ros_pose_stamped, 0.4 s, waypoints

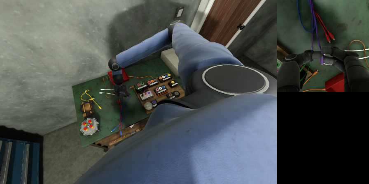R 581 -246 892, 1 1 -100, 85 53 1, 0, tips 0 -13 158, 15 4 159, -15 12 159. Base. Head -39 58. Camera 110 -52 1742, 41 -33 -85, -63 -77 0
pose: {position: {x: 0.5810, y: -0.2458, z: 0.8924}, orientation: {x: 0.483, y: 0.876, z: 0.005, w: 0.003}}
gripper: {position: 0.0000}
thumb: {thumb_x: 0.0000, thumb_y: -0.0129, thumb_z: 0.1585}
index: {index_x: 0.0152, index_y: 0.0037, index_z: 0.1595}
middle: {middle_x: -0.0152, middle_y: 0.0121, middle_z: 0.1588}
base: {forward: 0.0000, left: 0.0000, turn_left: 0.000}
head: {pan: -0.688, tilt: 1.012}

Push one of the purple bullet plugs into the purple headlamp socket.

pose: {position: {x: 0.5351, y: -0.1857, z: 1.0366}, orientation: {x: 0.483, y: 0.876, z: 0.002, w: 0.001}}
thumb: {thumb_x: 0.0000, thumb_y: -0.0020, thumb_z: 0.1509}
index: {index_x: 0.0152, index_y: -0.0051, index_z: 0.1540}
middle: {middle_x: -0.0152, middle_y: 0.0032, middle_z: 0.1547}
head: {pan: -0.686, tilt: 1.012}
